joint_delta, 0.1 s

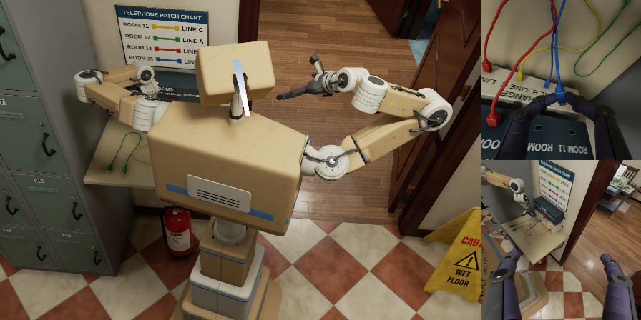R joints 127 49 -38 144 -78 33 -116, 248 -125 587, 48 64 -60, 84 -53 12, 126, tips 0 -74 146, 0 74 147. L joints 63 74 -74 112 -76 -34 74, 366 498 167, 31 26 -92, -64 77 0, 8, tips 0 14 145, 0 -12 144. Torso joints 710. Base. Camera -798 -248 1383, 64 18 -74, 32 -95 4

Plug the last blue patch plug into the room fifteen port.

R498501501504502499502500 L599439435550438520548492t500476487i500533480 T501
